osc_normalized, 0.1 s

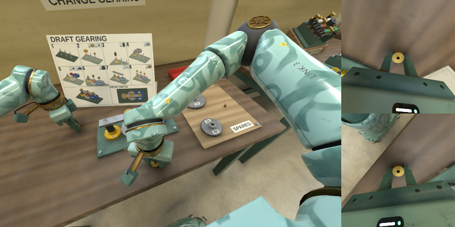R 367 -30 8, -1 0 -100, 52 85 0, 30. L 625 235 6, 0 0 -100, 94 35 0, 31. Base. Camera 217 -27 413, 62 -23 -75, -35 -94 0

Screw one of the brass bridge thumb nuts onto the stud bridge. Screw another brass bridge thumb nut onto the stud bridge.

[-0.001, 0.001, 0.032, 0.000, 0.000, 0.000, 0.54, -0.002, -0.002, 0.031, 0.000, 0.000, 0.000, 0.53, 0.000, 0.000, 0.000]
